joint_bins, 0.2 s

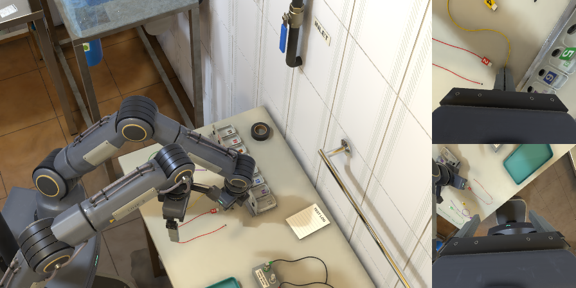R joints -47 41 -4 52 -12 101 43, 440 69 302, 0 0 -100, 0 -100 0, 110. L joints -8 44 -21 79 -13 65 147, 521 284 16, -15 9 -98, 55 84 -1, 1. Torso joints 422. Camera 690 -678 1711, -12 56 -82, 98 19 -1

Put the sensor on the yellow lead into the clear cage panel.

128 128 128 128 128 128 128 255 127 131 125 124 133 130 141 1 128
